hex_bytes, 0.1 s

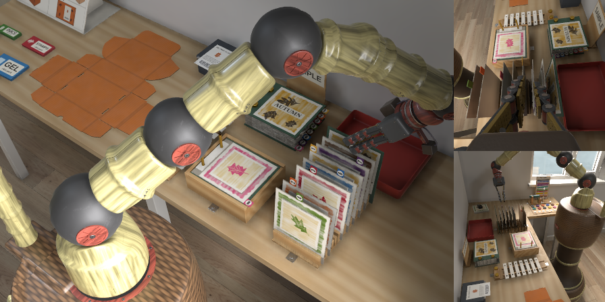R 225 1025 919, -53 78 34, 63 9 77, 15. Base. Camera 2075, -6 75 66, 100 8 0

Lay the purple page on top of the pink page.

71981F7E980C8417FAE84800800800
